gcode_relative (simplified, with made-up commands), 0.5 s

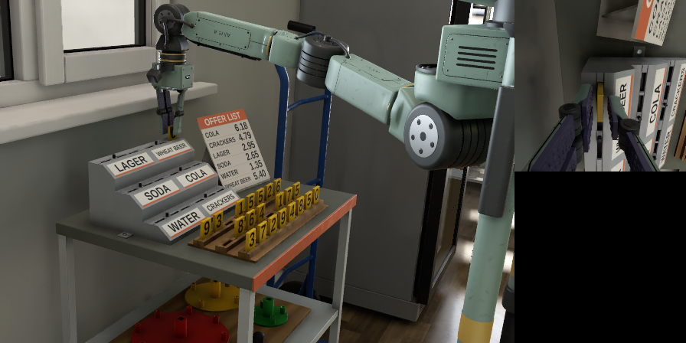R 899 -46 167, 0 0 -100, -99 -17 0, 16. Base. Camera -98 968 485, 57 -77 -28, -80 -60 5

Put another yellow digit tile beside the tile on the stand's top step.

G91 G1 X-6.3 Y0.0 Z31.8 A0.0 B0.0 C0.0 S16.0
